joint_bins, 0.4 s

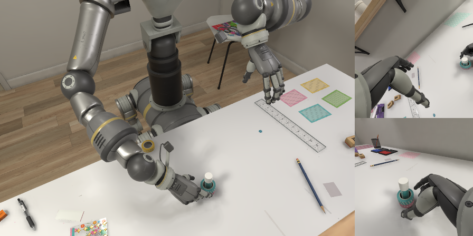R joints 53 40 -56 65 107 -38 -12, 649 -177 37, -16 62 -77, 97 25 -1, 42, tips 13 2 105, 12 76 105, 5 37 62, -8 35 54, -18 32 49. L joints 82 27 -67 110 40 -98 69, 597 26 282, 0 0 -100, -100 0 0, 81, tips 13 10 103, 18 -89 104, 3 -90 105, -11 -90 102, -24 -88 86. Torso joints 233. Camera 968 -379 711, -64 29 -71, 46 88 -6

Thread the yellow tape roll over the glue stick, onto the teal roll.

99 173 132 185 143 141 124 131 128 128 128 128 128 128 128 128 128 128 127 129 128 129 129 128 128 128 128 128 128 128 255 128 128 128 128 128 128 128 128 128 128 128 128 128 128 128 128
